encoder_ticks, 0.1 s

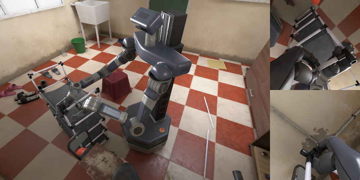R joints 27 50 -63 65 111 -29 20, 643 33 708, -3 99 -12, 100 2 -8, 6, tips 15 36 123, 24 56 125, 6 58 124, -10 43 56, -22 42 51. L joints 17 41 -33 93 58 -87 154, 553 -6 728, 45 -89 -7, 12 -2 99, 7, tips 13 -34 124, 23 -55 125, 6 -57 125, -10 -43 56, -22 -42 51. Torso joints 281. Base. Camera 467 693 1392, -32 -67 -67, -90 43 1
2350,2617,1329,2787,3316,1722,2273,6,15,36,123,24,56,125,6,58,124,-10,43,56,-22,42,51,2247,2518,1671,3110,2703,1063,3802,7,13,-34,124,23,-55,125,6,-57,125,-10,-43,56,-22,-42,51,281,0,0,2048

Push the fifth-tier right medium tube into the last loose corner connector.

2355,2614,1326,2794,3314,1722,2275,0,19,52,117,20,39,117,6,48,119,-11,43,56,-21,42,51,2248,2520,1674,3106,2700,1066,3801,0,18,-53,117,21,-44,120,6,-52,123,-10,-43,56,-21,-41,51,282,0,0,2048
